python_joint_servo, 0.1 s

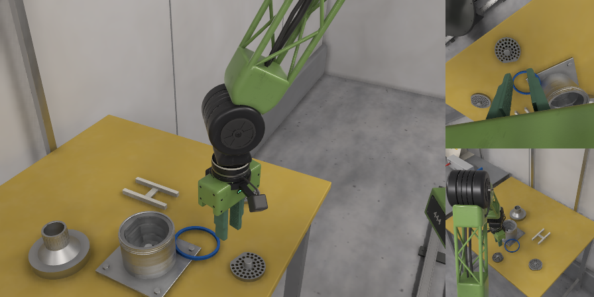R joints -9 27 125 0 28 53, 669 94 93, 1 0 -100, 69 72 1, 28. Torso joints 605. Camera 694 715 692, -2 -83 -55, -100 2 1
arm.servo_j([-0.155, 0.474, 2.175, -0.008, 0.484, 0.925])
arm.gripper.move(0.028)
torso.move(0.605)

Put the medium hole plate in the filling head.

arm.servo_j([-0.168, 0.486, 2.248, -0.005, 0.408, 0.983])
